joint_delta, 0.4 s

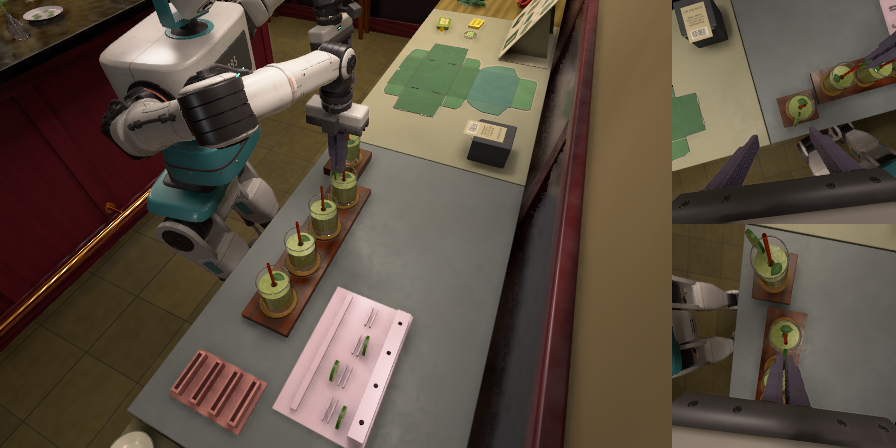R joints 119 23 -110 106 -66 77 -3, 402 -65 164, 0 -1 -100, 98 -21 0, 5. L joints 119 56 -92 130 108 -90 55, 353 187 223, 16 -6 -98, -35 -94 0, 92. Torso joints 322. Camera 563 -727 760, -16 62 -77, 97 22 -3

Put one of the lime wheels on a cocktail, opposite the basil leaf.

R495499499503496494504502
